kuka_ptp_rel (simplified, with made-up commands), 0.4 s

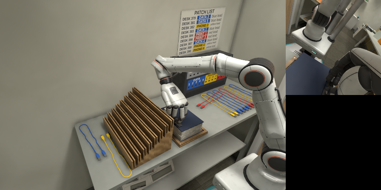R joints -26 23 81 -41 145 150, 444 232 126, -3 -1 -100, -100 1 3, 12, tips 20 46 177, 34 79 178, 9 79 177, -14 60 84, -30 58 76. Torso joints 345. Base. Camera -99 695 705, 76 -37 -53, -45 -89 -1

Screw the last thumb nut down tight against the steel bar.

GRIP(21.5)
SET_thumb({thumb_x 0.2, thumb_y -6.0, thumb_z -0.3})
SET_index({index_x 0.2, index_y 8.0, index_z -0.1})
SET_middle({middle_x 0.0, middle_y 7.3, middle_z -0.1})
SET_ring({ring_x 0.0, ring_y -0.5, ring_z 1.1})
SET_little({little_x -0.3, little_y -0.5, little_z 0.9})
